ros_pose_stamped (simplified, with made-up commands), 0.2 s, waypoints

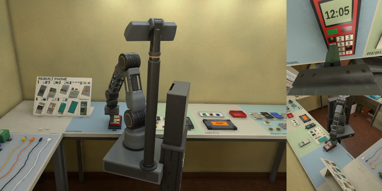R 296 -194 49, 0 0 -100, -95 -32 0, 0. Base. Camera -259 1043 735, 25 -90 -35, -96 -28 4
pose: {position: {x: 0.2960, y: -0.1936, z: 0.0495}, orientation: {x: -0.812, y: 0.584, z: -0.001, w: 0.001}}
gripper: {position: 0.0000}
base: {forward: 0.0000, left: 0.0000, turn_left: 0.000}

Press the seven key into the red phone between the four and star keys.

pose: {position: {x: 0.3022, y: -0.1905, z: 0.0670}, orientation: {x: -0.821, y: 0.571, z: -0.001, w: 0.001}}
